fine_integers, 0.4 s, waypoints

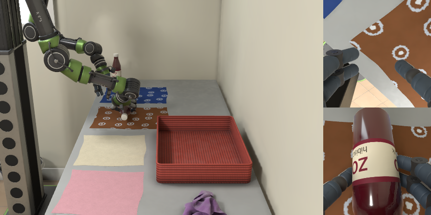R 430 13 840, 12 73 -67, 98 0 18, 43, tips 0 -33 145, 12 30 146, -12 26 147. L 310 102 883, 0 0 -100, 71 -71 0, 45, tips 0 31 145, 12 -31 147, -12 -31 147. Base. Camera 604 -1844 1587, 0 93 -37, 100 0 0
43027,1315,83989,-17176,-18488,-9368,4348,0,-3279,14458,1152,2977,14614,-1151,2581,14669,30963,10162,88341,29036,11979,-35,4490,0,3132,14520,1151,-3069,14657,-1152,-3068,14658,0,0,0

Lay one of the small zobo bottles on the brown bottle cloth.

43050,1260,83114,-17171,-18488,-9372,2875,0,-1453,14000,1152,1403,14159,-1151,1171,14315,30954,10182,88294,29036,11978,-36,4509,0,3160,14524,1151,-3070,14664,-1152,-3069,14664,8,6,2
